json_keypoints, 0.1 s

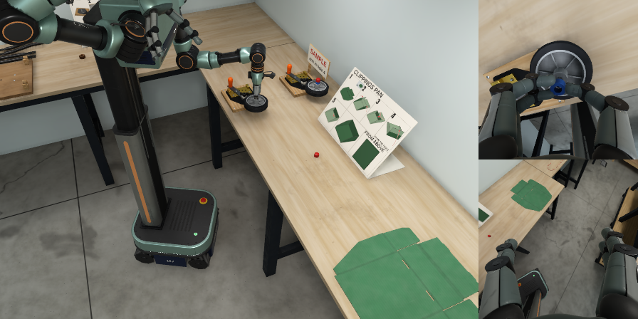R 277 -415 1569, 52 -44 -73, -47 -86 19, 126, tips 0 -75 146, 12 74 147, -12 74 147. L 436 242 964, -1 9 -100, 4 -100 -9, 12, tips 0 17 129, 12 -12 131, -12 -13 131. Base. Camera 530 -1245 2032, -8 70 -71, 99 12 0
{"right": {"points": [215.3, -362.2, 1656.9, 311.6, -352.5, 1555.1, 243.0, -478.4, 1582.9], "thumb": [0.0, -74.9, 145.6], "index": [11.5, 73.7, 146.7], "middle": [-11.5, 73.7, 146.7]}, "left": {"points": [437.2, 231.9, 1083.6, 437.1, 226.2, 962.6, 435.7, 258.3, 965.4], "thumb": [0.0, 17.1, 129.2], "index": [11.5, -11.8, 130.6], "middle": [-11.5, -12.7, 131.2]}, "base": [0.0, 0.0, 0.000]}

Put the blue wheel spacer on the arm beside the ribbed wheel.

{"left": {"points": [436.9, 232.0, 1077.9, 436.6, 232.5, 957.5, 435.7, 252.4, 959.2], "thumb": [0.0, 12.0, 127.1], "index": [11.5, -7.4, 128.1], "middle": [-11.5, -6.4, 128.0]}, "base": [0.1, -0.1, 0.000]}
